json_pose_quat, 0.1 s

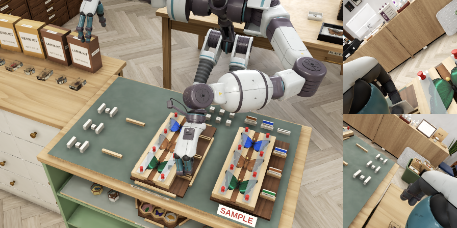R 540 -428 233, 0 0 -100, 100 0 0, 119, tips 21 -14 152, 30 130 154, 6 130 155. L 972 156 57, 12 14 -98, -99 -10 -14, 0, tips 24 -47 132, 28 -66 135, 8 -55 79. Base. Camera 1681 392 988, -69 -28 -67, -38 93 0
{"right": {"position": [0.540, -0.428, 0.233], "rotation": [0.000, -0.707, -0.707, 0.000], "gripper": 0.119, "thumb": [0.021, -0.014, 0.152], "index": [0.030, 0.130, 0.154], "middle": [0.006, 0.130, 0.155]}, "left": {"position": [0.972, 0.156, 0.057], "rotation": [0.092, -0.742, 0.663, -0.001], "gripper": 0.000, "thumb": [0.024, -0.047, 0.132], "index": [0.028, -0.066, 0.135], "middle": [0.008, -0.055, 0.079]}, "base": [0.000, 0.000, 0.000]}

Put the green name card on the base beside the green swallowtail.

{"left": {"position": [0.973, 0.155, 0.054], "rotation": [0.096, -0.742, 0.663, -0.002], "thumb": [0.025, -0.051, 0.131], "index": [0.029, -0.062, 0.133]}}
